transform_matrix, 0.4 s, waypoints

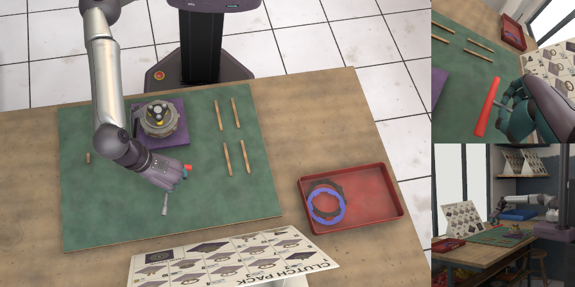R 663 -77 894, 0 0 -100, 18 98 0, 0, tips 17 35 106, 19 54 108, 6 45 62, -10 43 56, -22 42 51. Base. Camera 1056 -9 1949, -42 4 -90, 0 100 4
matrix: -0.983 0.183 0.001 0.663 0.183 0.983 -0.001 -0.077 -0.001 -0.001 -1.000 0.894; gripper: 0.000; thumb: 0.017 0.035 0.106; index: 0.019 0.054 0.108; middle: 0.006 0.045 0.062; ring: -0.010 0.043 0.056; little: -0.022 0.042 0.051
base: 0.000 0.000 0.000

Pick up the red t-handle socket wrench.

matrix: -0.847 0.471 -0.246 0.649 0.451 0.882 0.138 -0.080 0.282 0.006 -0.959 0.988; thumb: 0.018 0.039 0.104; index: 0.020 0.050 0.104; middle: 0.006 0.044 0.063; little: -0.021 0.041 0.051
